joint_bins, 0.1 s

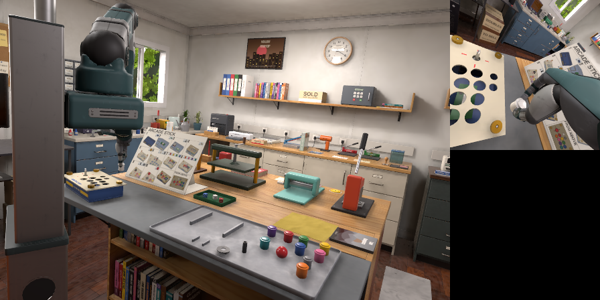R joints -66 56 119 -32 0, 242 448 143, 0 0 -100, 40 91 0, 12, tips 15 28 124, 15 65 125, 6 45 62. Torso joints 860. Base. Camera -138 -836 452, 58 80 -16, 82 -57 9

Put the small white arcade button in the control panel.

121 130 118 135 128 0 128 128 128 128 128 128 128 128 128 128 128 128 128
